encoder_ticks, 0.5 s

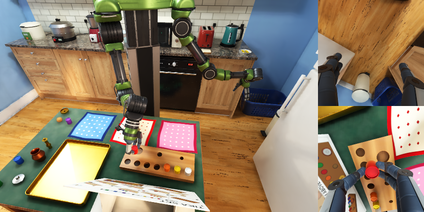R joints -4 20 105 -26 -93 -147, 601 -234 904, -1 0 -100, -78 62 0, 21, tips 0 -19 144, 12 19 146, -12 19 146. L joints 65 31 64 -38 -110 -74, 253 740 772, 0 0 -100, -100 0 0, 126, tips 0 75 145, 12 -74 147, -12 -74 147. Torso joints 561. Base. Camera 1066 -264 1534, -74 25 -63, 32 95 0
2005,2276,3240,1754,990,379,21,0,-19,144,12,19,146,-12,19,146,2787,2406,2773,1613,797,1210,126,0,75,145,12,-74,147,-12,-74,147,561,0,0,2048

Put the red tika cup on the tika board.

1927,2400,3015,1767,1090,410,6,0,-5,139,12,7,142,-12,6,142,2787,2405,2775,1613,796,1209,126,0,75,145,12,-74,147,-12,-74,147,561,0,0,2048
